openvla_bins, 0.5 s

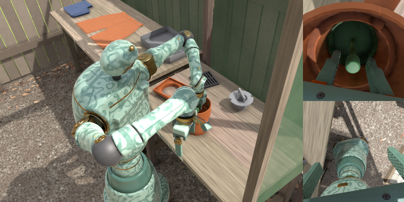R 127 148 1034, 10 74 67, -46 63 -63, 110. L 255 51 1564, 9 73 68, 67 -55 50, 44. Base. Camera 1250, -10 -74 -67

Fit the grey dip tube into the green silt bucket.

128 128 128 128 128 128 255 135 69 84 129 140 138 108 128 128 128
